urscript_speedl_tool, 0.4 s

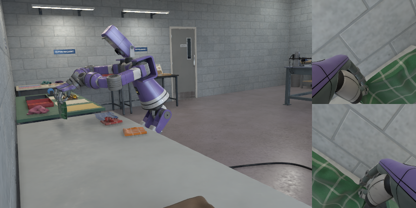R -765 283 1937, -25 96 -14, -84 -29 -46, 0, tips 20 50 120, 26 61 126, 4 53 124, -13 53 122. L -665 282 1755, -25 96 -15, 84 29 46, 0, tips 17 -50 119, 18 -63 126, 4 -58 124, -13 -54 122. Base. Camera 1257, -1 18 98, 100 5 0

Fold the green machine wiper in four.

speedl(in_tool([0.000, 0.010, 0.001, 0.00, 0.00, 0.00]), a=5) # right
rq_move(255) # right
set_thumb([-0.001, 0.005, -0.002]) # right
set_index([0.000, 0.000, 0.000]) # right
set_middle([0.002, -0.004, 0.000]) # right
set_ring([0.000, 0.000, 0.000]) # right
speedl(in_tool([-0.002, -0.007, 0.003, 0.00, 0.00, 0.00]), a=5) # left
rq_move(255) # left
set_thumb([0.000, 0.000, 0.000]) # left
set_index([0.000, 0.000, 0.000]) # left
set_middle([0.000, 0.000, 0.000]) # left
set_ring([0.000, 0.000, 0.000]) # left
set_base([0.000, 0.000, 0.000])
